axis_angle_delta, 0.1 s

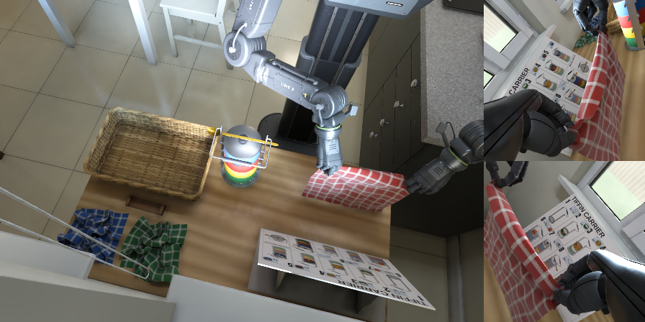R 423 14 250, 0 0 -100, 91 42 0, 0, tips 16 40 102, 20 50 106, 5 43 104, -8 36 47, -18 35 43. L 424 249 251, 0 0 -100, -77 64 0, 0, tips 13 -36 103, 20 -47 105, 5 -46 105, -8 -36 47, -18 -35 43. Base. Camera 842 -171 1069, -42 -5 -91, -22 97 4

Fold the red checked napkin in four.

right position: -3.7 0.1 1.7; rotation: -0.59 -0.80 -0.03 0.1; thumb: -0.2 0.5 -0.2; index: -0.2 -0.9 -0.3; middle: 0.0 -0.2 -0.1; ring: 0.0 -0.1 0.0; little: 0.0 0.0 0.0
left position: -3.7 0.1 1.7; thumb: 0.0 -0.7 -0.3; index: -0.1 0.5 -0.2; middle: 0.0 0.4 -0.2; ring: 0.0 0.0 0.0; little: 0.0 0.0 0.0
base: 0.0 0.0 0.0
